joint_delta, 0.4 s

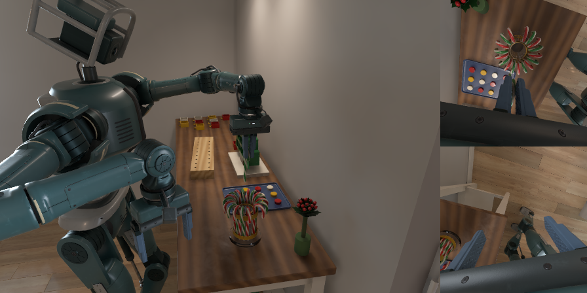R joints 112 90 -108 134 -87 93 -86, 302 -345 240, 0 0 -100, -77 -64 0, 96. L joints 99 6 -87 72 -82 97 171, 490 -24 306, -2 2 -100, -97 -25 1, 8. Torso joints 476. Base. Camera 458 -819 679, -6 91 -40, 100 6 -3

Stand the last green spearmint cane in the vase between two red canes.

R500500500499500499499500 L618362274332723382515497
